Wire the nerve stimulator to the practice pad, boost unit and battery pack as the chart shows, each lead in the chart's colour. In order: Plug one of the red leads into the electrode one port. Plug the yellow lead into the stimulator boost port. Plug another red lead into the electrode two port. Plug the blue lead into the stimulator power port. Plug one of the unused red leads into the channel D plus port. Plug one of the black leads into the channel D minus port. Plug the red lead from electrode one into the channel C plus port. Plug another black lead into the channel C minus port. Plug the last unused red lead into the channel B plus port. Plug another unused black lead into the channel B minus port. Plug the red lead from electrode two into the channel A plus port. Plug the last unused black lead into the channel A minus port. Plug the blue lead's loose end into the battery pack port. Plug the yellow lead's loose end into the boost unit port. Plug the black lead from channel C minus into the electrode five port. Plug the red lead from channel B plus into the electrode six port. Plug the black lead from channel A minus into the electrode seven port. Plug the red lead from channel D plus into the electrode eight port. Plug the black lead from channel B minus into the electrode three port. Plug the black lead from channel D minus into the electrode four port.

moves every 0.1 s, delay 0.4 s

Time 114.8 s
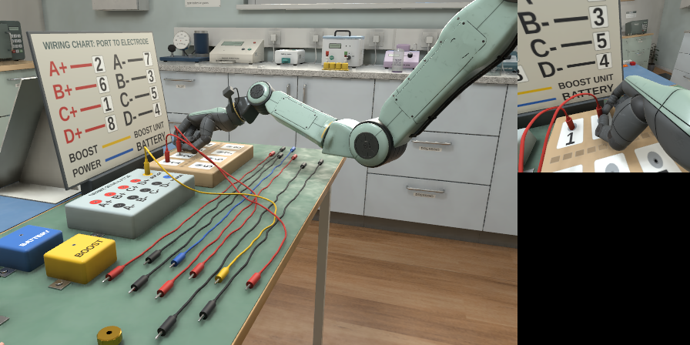C518 R449578541443571459432488572000t524546627i524568632m508554575r486552567e567560488

hold
hold
hold
R500504499
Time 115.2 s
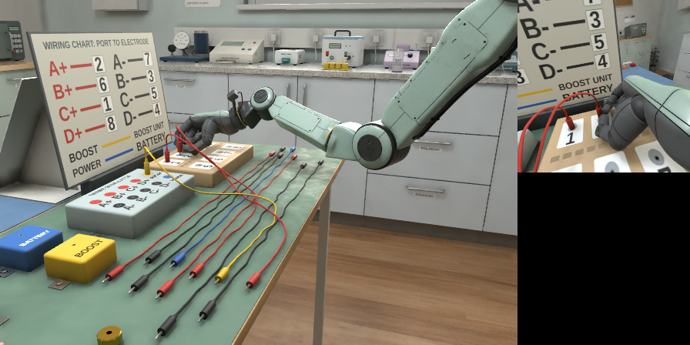C518 R449579541441569458433486573000t524546627i525568632m508554575r486552567e568560487

R500505499
R500506499
R500506499
R500505499t500513494i504481486
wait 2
R500503499t500507497i502490494
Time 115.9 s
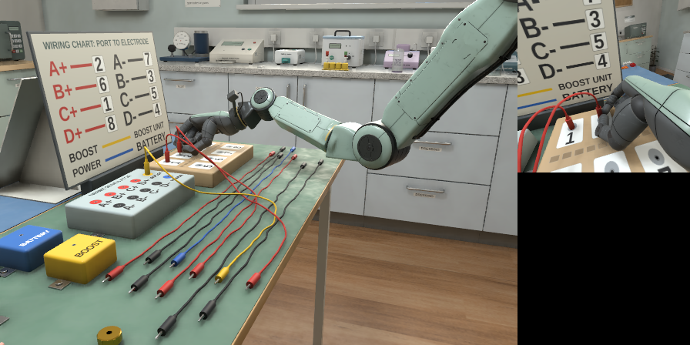C518 R449579541441569458433486573000t524546627i525568632m508554575r486552567e568560487

R500501500t500500499i501500500
Rt500499500i500501500
R500500500
R500498499501500496500t500498500i499502500
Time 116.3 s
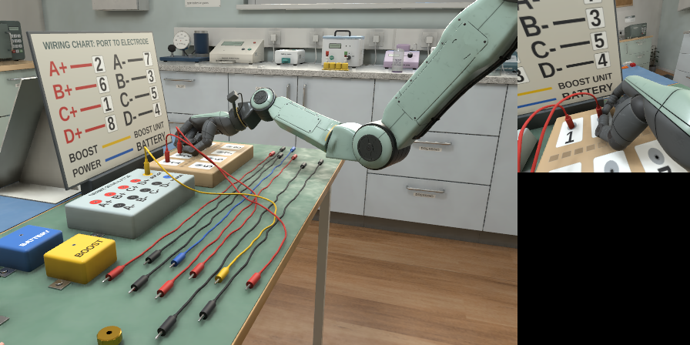C518 R449579541441569459432486572000t524546628i524568632m508554575r486552567e568560487

R499496499503500490500i500502500
R497494499504500486500t500495500i500505500m500500501r500500501
R496493498505500484500t500494501i500506499m500499506r500498505
R495494497505500486500t499495501m500499507r501496508
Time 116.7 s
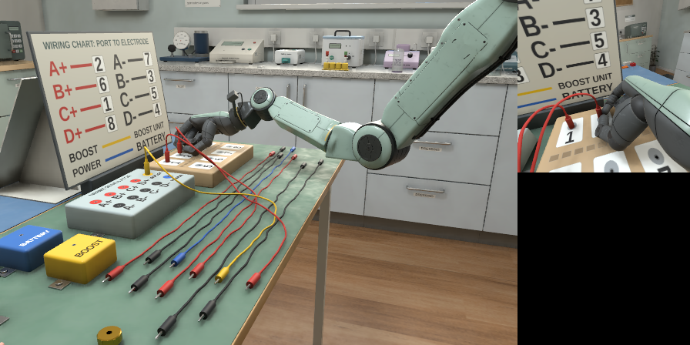C518 R450579541443571459432488572000t523544627i524569632m508554575r486552567e567560488

R495497496503500489500m500500507r501497508
R496500497502500494500i499500499m500500507r500499506
R497501498m500500506r500500505
Rm500499505
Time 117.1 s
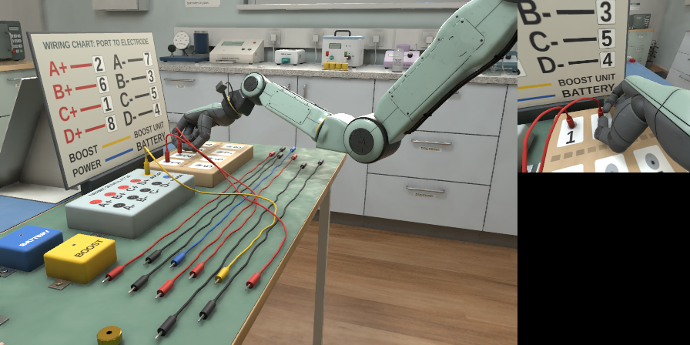C518 R449577541459584464431497572006t523539628i524575631m508553580r486550572e560555489

Rm500500502
Rm500500501
hold
hold
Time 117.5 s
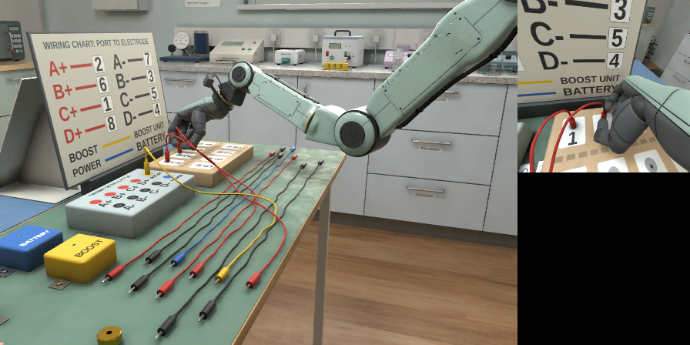C518 R448577540464587466431500572007t522537628i524575630m508552589r487549579e558553489

Rt500503500i501497500
Rt500504500i501495500
hold
Rt500503500i500495500
Ri500495500
Rt500498500i500499500
Rt500504497i501495496m500500499r500500499
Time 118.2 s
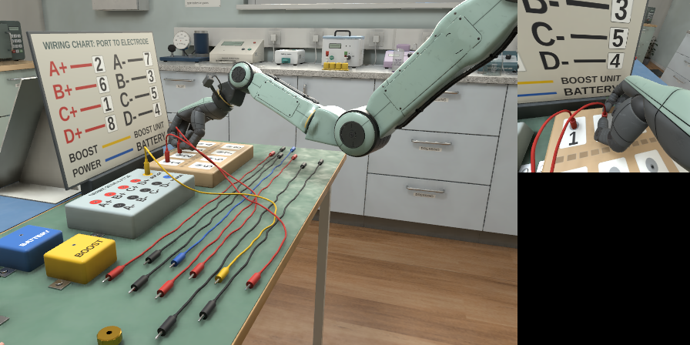C518 R448577540464587466431500572002t523541628i524571631m508553589r487549579e558553489

Rt501511494i502490493m500500496r500500496
Rt502516491i503486491
Rt502515493i503486492m500500496r500500496
Rt502516493i503484492m500500496r500500497
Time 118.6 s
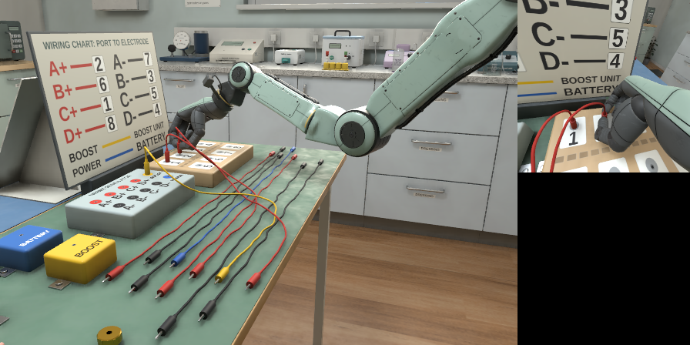C518 R448577540464587466431500572000t522541628i525568630m508553588r487549579e558553489

R500501500m500500496r500500497
Ri501484491m500500496r500501497
Rt503515492i501484490m500500496r500501497
R500503499
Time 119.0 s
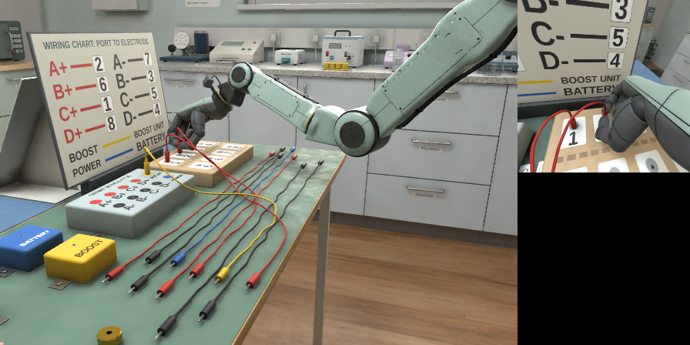C518 R448577540464587466431500572000t522543627i527568630m508553583r487549574e558553489

R500504499m500501497r500501497
R499505499
R499506499
Rt504515493m500500499r500501499
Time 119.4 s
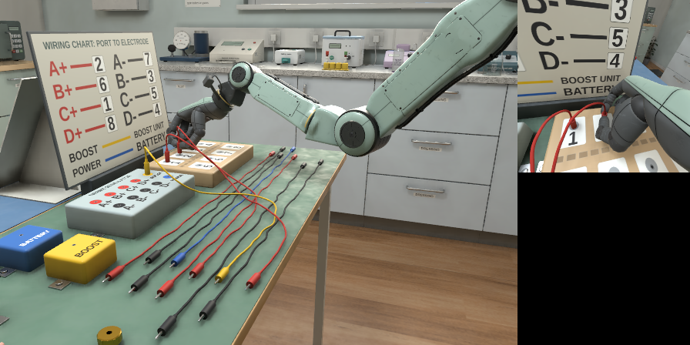C518 R448577540464587466431500572000t522543627i528568631m508553578r487550570e558553489

hold
R500506500
hold
R500507499
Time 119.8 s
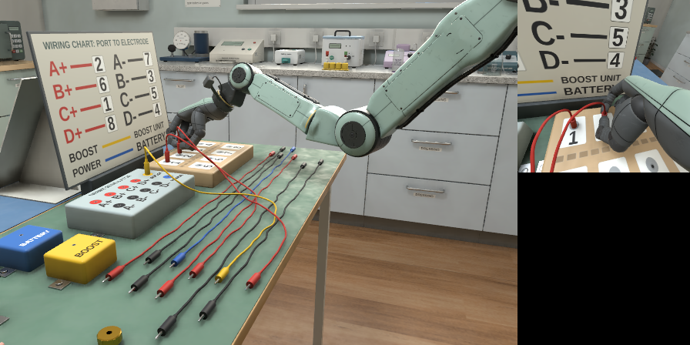C518 R448577540464587466431499572000t522543627i528568631m508554576r487551568e558553489

R500510499
R500512499
R500514498
R500516498
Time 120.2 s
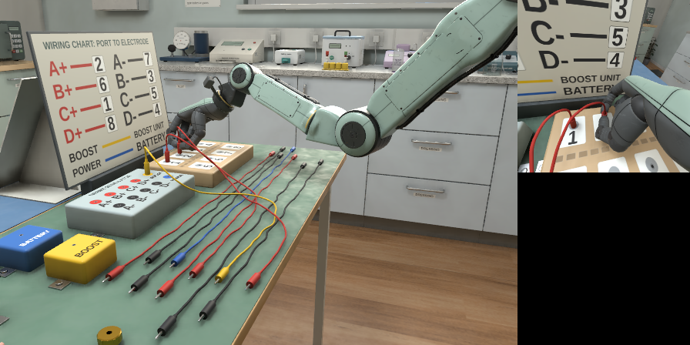C518 R448577540464587466431499572000t522543627i528568631m508554576r486551568e558554489

R500517498
R500514498
hold
hold
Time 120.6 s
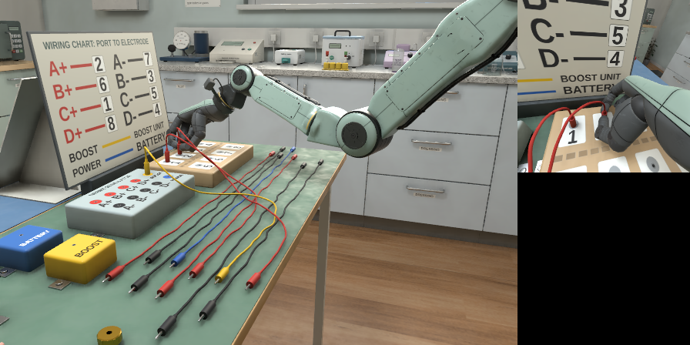C518 R448579540463587466431499572000t523543627i528568631m508554576r486551568e558554489

R500506499t501508497i499491496
R500500500t500501500i500499500
R501498501t500499500i501500500
R503498502i501501500
R505496504t500499499i500501499
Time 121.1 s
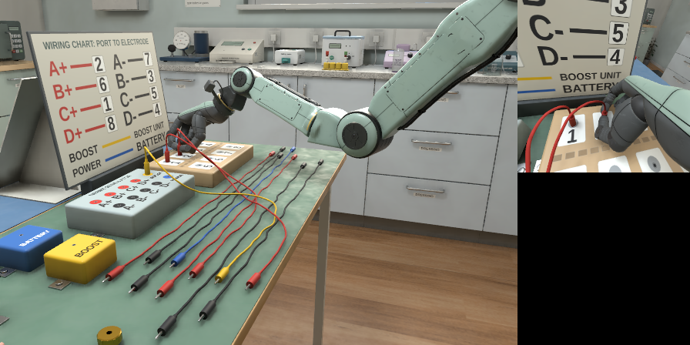C518 R448579540463586466431499572000t523543627i528568630m508554576r486551568e558554489

R508492508t501499499i500501499
R511486510t501495500i500505499m500500501r500500501
R515479512501499500500t500491501i498510500m500499506r500498505
R524472517506496499500t500491500i497512500m500500507r500499506
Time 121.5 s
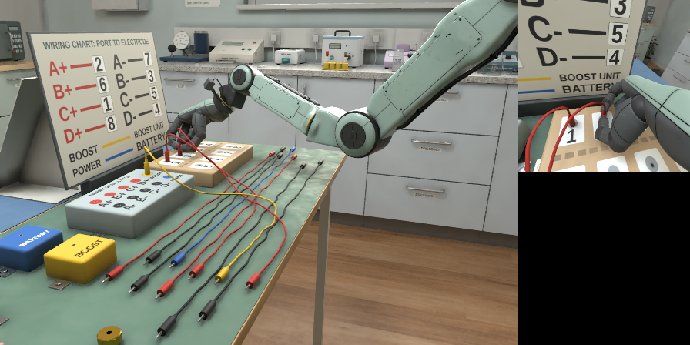C518 R449578541464587466431500572001t523542627i528570631m508554576r486551568e559554489

R532469521513492497500t499492501m500500507r500499506
R535471521519488496500t499497501i497504500m500500507r500499506
R536476520523485496500m500499506r500499505
R537483520525484496500t500500501i498500500r500499504
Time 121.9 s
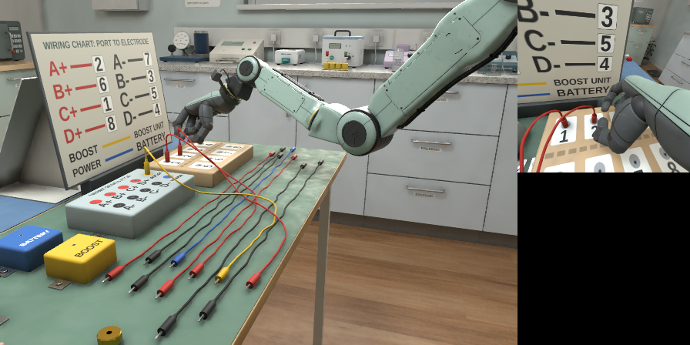C518 R456569547465588468429497570014t523533627i526579630m508553581r487550572e561553493

R539488521525484496500
R540492522525484495500
R540497522525485495500
R540500522525485496500
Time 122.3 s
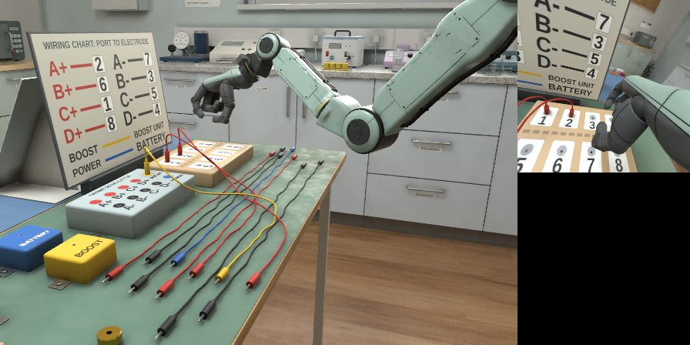C518 R470558556472595489418482554018t522530628i523583630m508552588r487549578e566555496

R540503521525484496500
R539506521525484495500
R538510521525485495500
R538515520525485496500
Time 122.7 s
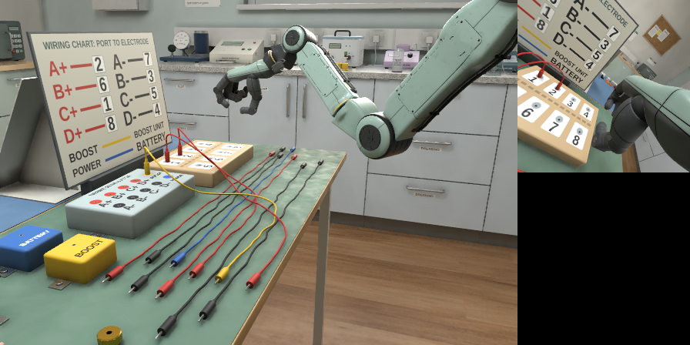C518 R490555569476594525406471520019t522530629i523583630m508552589r487548579e575559496

R538519520524486496500
R536524519522487496500
R532529518520487496500
R530533517518489497500
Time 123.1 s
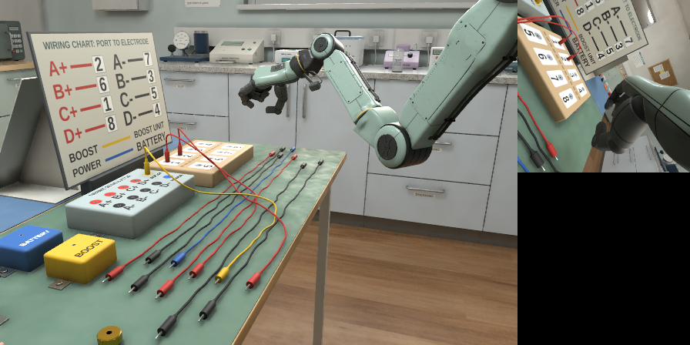C518 R505557578473582550404474490019t522530629i523583630m508552589r487548579e586564493

R528539517515491498500
R522539513511494498500
R512534506
R504523502
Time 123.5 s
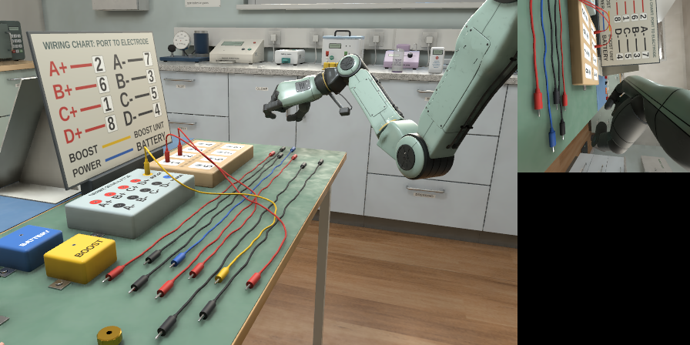C518 R520567588464564568408486464019t522530629i523583630m508552589r487548579e596568489

R500511500
R500503499
hold
hold
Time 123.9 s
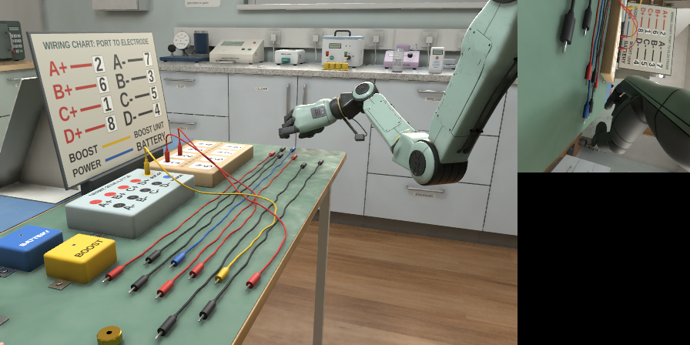C518 R527582592460556573410493456019t522530629i523583630m508552589r487548579e599570487

hold
hold
hold
hold
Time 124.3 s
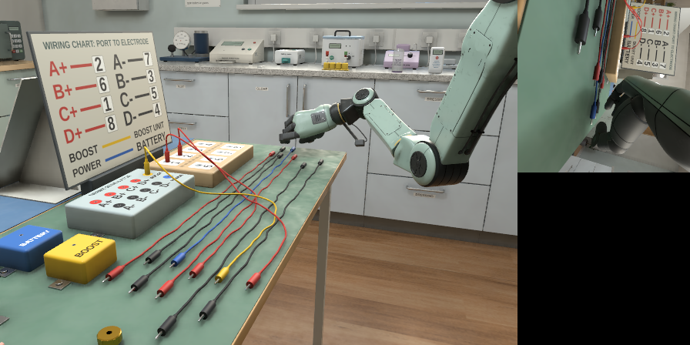C518 R527583592461556573410493457019t522530629i523583630m508552589r487548579e599570486

hold
hold
R500500500
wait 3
R500507501499501503500
R500513502498502505500
R500515501
R500512500500501501500
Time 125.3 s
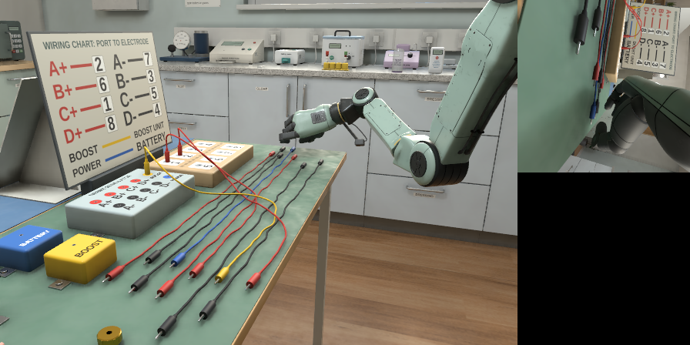C518 R527583592461556573410493457019t522530629i523583630m508552589r487548579e599570486

R500510500
R500507500
R500506500
R499505500
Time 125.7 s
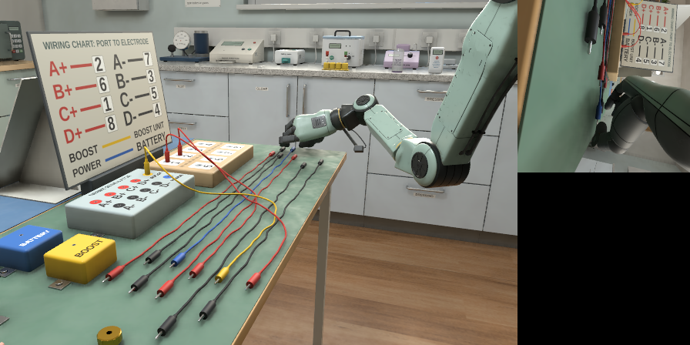C518 R527588593459556572410488459019t522530629i523583630m508552589r487548579e600571485

hold
Rt503498501
Rt503500501i500499500
Rt502504501i500495500
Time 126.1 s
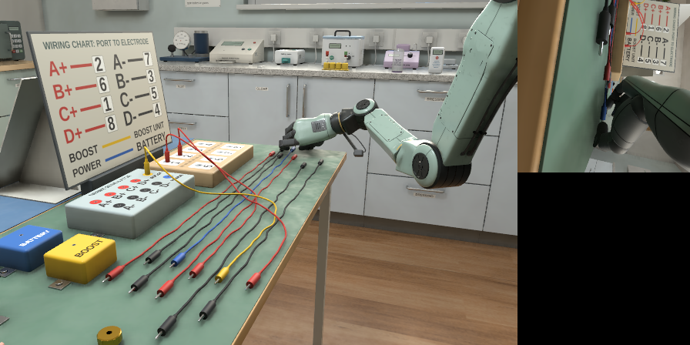C518 R527589593460555573409488459018t520531628i523583630m508552589r487548579e600571485

hold
Ri501495500
Ri501495500
Rt503502500i501495500
Rt502503500i500495500
Rt502504500i500495500
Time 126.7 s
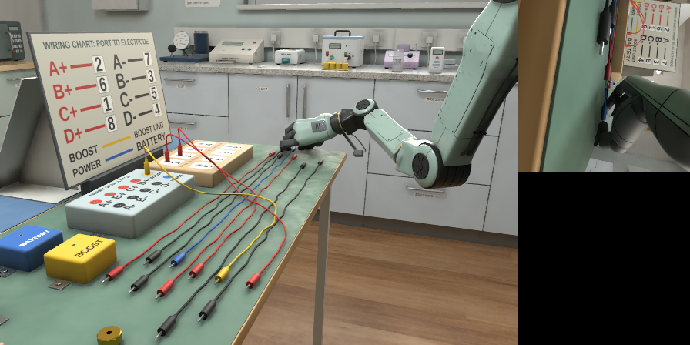C518 R527589593460556573409488459012t520534628i523577630m508552589r487548579e600571485

Ri500495500
Rt503501500i501495500
Rt502498500i500495500
Rt502500500i500499499
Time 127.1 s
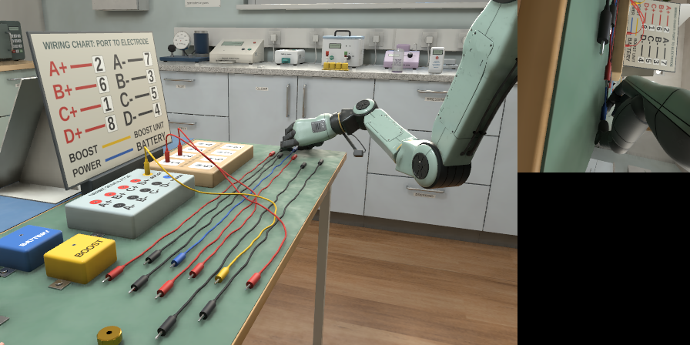C518 R527589593460555573410488459007t520536628i524572631m508552589r487548579e600571485

Rt502507498i501495497m500500499r500500498
Rt503514495i502489493m500500496r500500496
Rt503517492i503485491
Rt503514494i503487493m500500496r500500496
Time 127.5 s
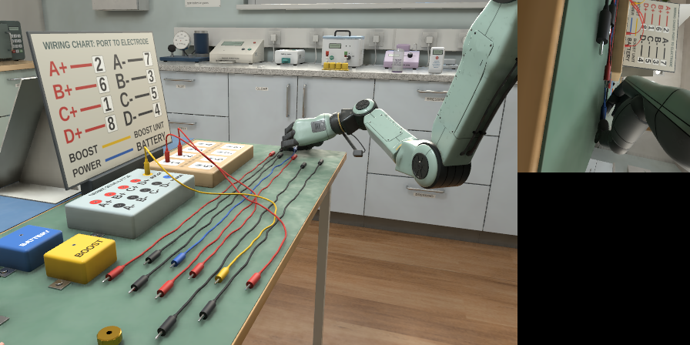C518 R527589593460555573410488459005t521536628i524569631m508552589r487548579e600571485

R500504499t503515494i502487494m500500496r500500497
R501506499i500487494m500500496r500500497
Rt504515493i498486493m500500496r500501497
Ri501486493m500500496r500501497
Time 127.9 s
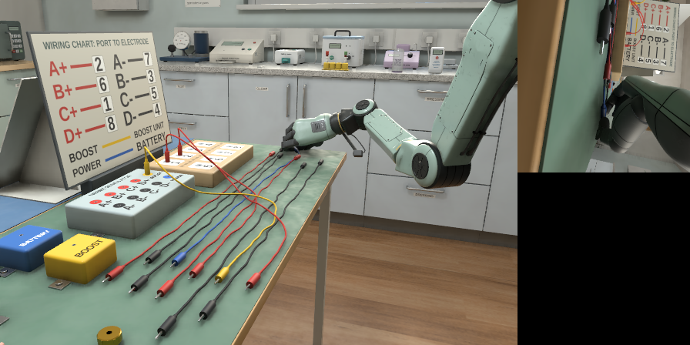C518 R527589593459555573410488459000t520542627i530565628m508552584r487549574e600571485

hold
Rt505515493m500501497r500501497
hold
hold
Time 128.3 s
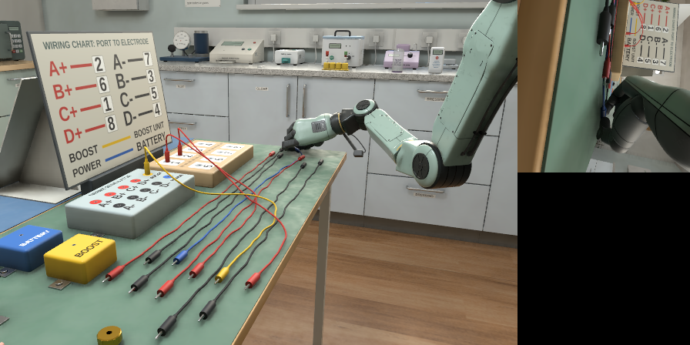C518 R527589593460555573410488459000t520542627i525565629m508552579r487549571e600571485

Rm500501499r500502499
hold
hold
hold
hold
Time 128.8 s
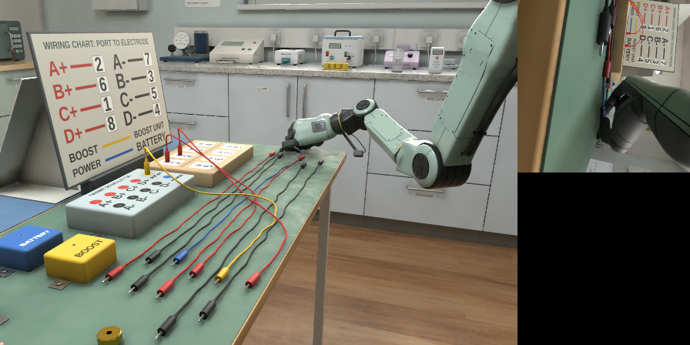C518 R527589593460555573410488459000t520542627i525565629m508554576r487552567e600571485

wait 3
R500502500
R500492498
R500478494t506516492
R495463485498501501500t505512494i502491495
R488456476494503501500t505508497i501495498m500500499r500500499
R480456470490505501500t501506498i500495498
R475461467486507502500t501508497i501492497
R478471472487506502500t501511495i502490495
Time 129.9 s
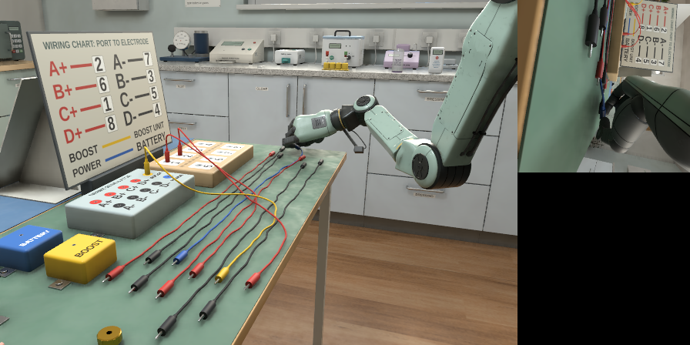C518 R527583591460556573409488459000t522546626i526560628m508554576r487552567e600571484

R489486486493503501500t502514493i502488493m500500501r500500501
Rt503516492i503487492
hold
Rt502514494i502489494m500501498r500501498
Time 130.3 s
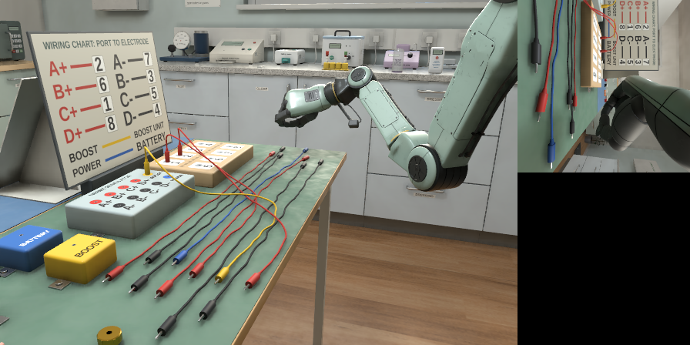C518 R519565577464567566407480470000t522546627i526560628m508554575r487552567e595571483

Rt502508496i502494496m500501497
R502499501501501499500t501506496i501496497m500500498
R509494506503506498500t501500498i500502499m500498504r500498503
R516491511505511496500t500492501i497511501m500498510r500498506
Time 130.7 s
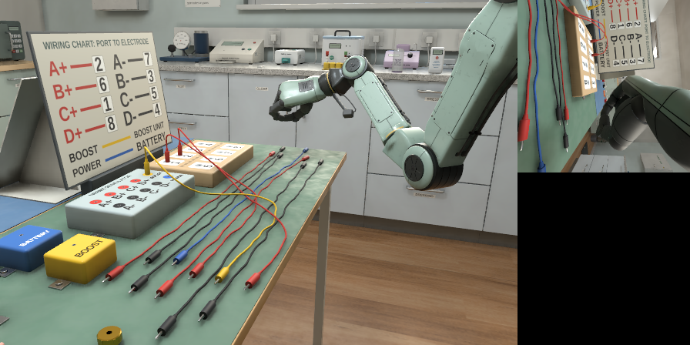C518 R517563576465569564406478472000t522547628i526560629m508554575r487552567e595571483

R522495516507516494500t500488501i498517502m499498513r500497509
R525504519509520493500i498514502m499500511
R526523519509521492500i499507501r500499507
R524538517509519493500t500499501i499501500r500499505
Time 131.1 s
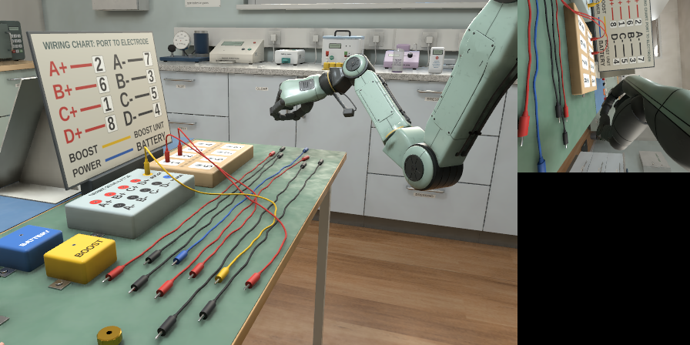C518 R521560579473567569404483479000t522545627i526564629m508553578r487551569e595571483

R520545514507513494500
R513544509504508496500
R507536504t500501500r500500501
R502526500i500499500
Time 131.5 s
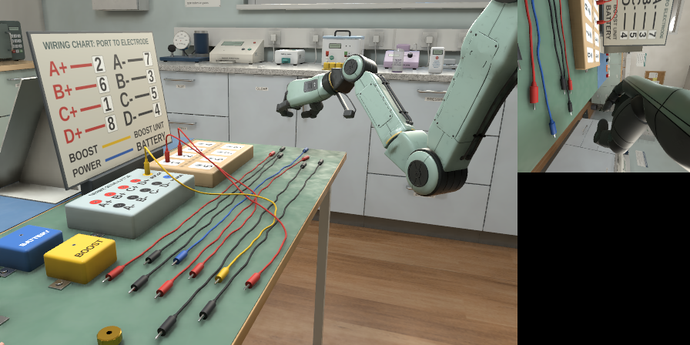C518 R532566587498561579400493504011t522535628i524578631m508553589r487549577e597574475

R500514499501500500500
hold
hold
hold
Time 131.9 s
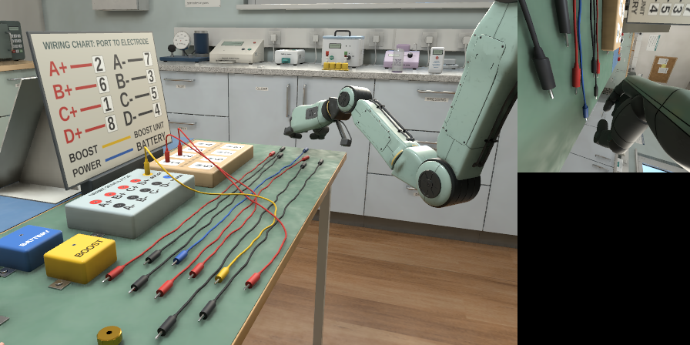C518 R538583591509556582401497514009t522536629i524577631m508553589r487548580e599575469

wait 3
R501507500500502500500
R501512501500504500500
R500514501
R500512500
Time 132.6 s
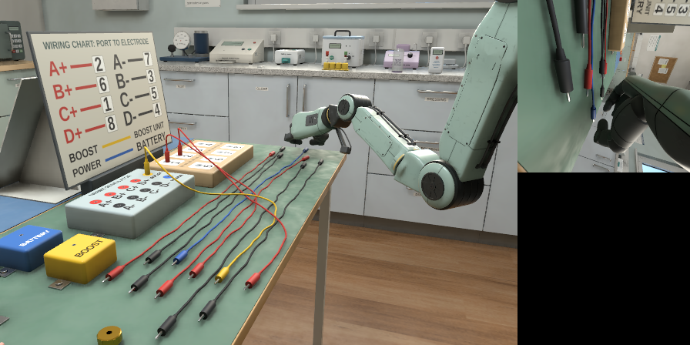C518 R537584591509556582401496514009t522537629i524577631m508553589r487548580e600576469

R500510499
R500508499
Rt501499500
Rt501502499i500497499m500500499r500500498
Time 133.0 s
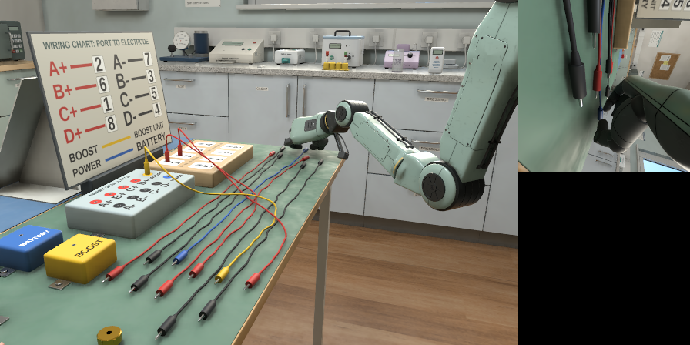C518 R538589591512556582402496517009t522537629i524577631m508553589r487548580e600576468

Rt502505498i501494498m500500496r500500496
Rt502506498i501493497
R500505499t501506498i501492497m500500496r500500496
Rt502510496i502489495m500500496r500500497
